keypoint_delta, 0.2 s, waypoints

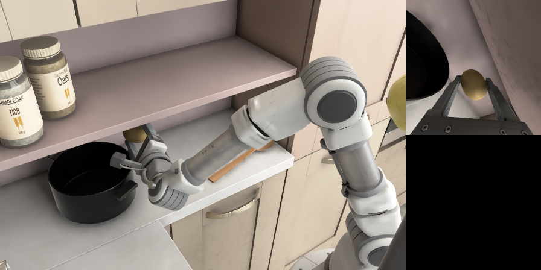R -161 521 714, -41 8 91, 46 -84 28, 59. Camera 1597, 0 60 80, 100 -1 0

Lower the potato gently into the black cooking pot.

R462500491510502503492503497
